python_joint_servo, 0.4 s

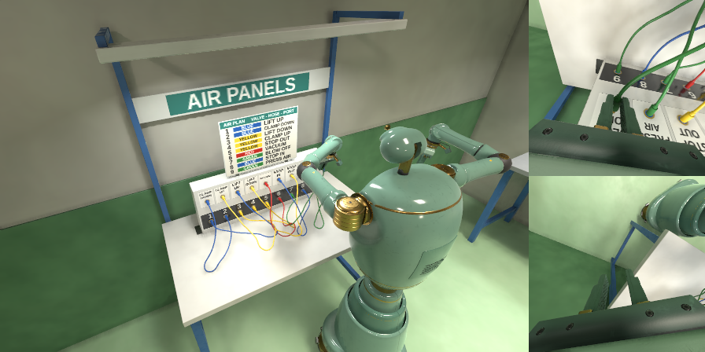R joints 94 105 -76 115 137 -110 7, 323 -498 277, 15 14 -98, -64 77 1, 31. L joints 97 1 -86 68 99 -103 99, 596 -33 247, 39 1 -92, 0 100 1, 13. Torso joints 339. Base. Camera -477 803 1079, 76 -33 -55, -42 -90 -4
right.servo_j([1.635, 1.836, -1.321, 2.012, 2.394, -1.912, 0.114])
right.gripper.move(0.031)
left.servo_j([1.686, 0.022, -1.494, 1.195, 1.728, -1.798, 1.736])
left.gripper.move(0.013)
torso.move(0.339)
base.move(0.000, 0.000, 0.000)

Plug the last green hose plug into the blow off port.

right.servo_j([1.635, 1.836, -1.321, 2.012, 2.394, -1.912, 0.113])
left.servo_j([1.683, 0.020, -1.492, 1.182, 1.724, -1.795, 1.724])
left.gripper.move(0.000)
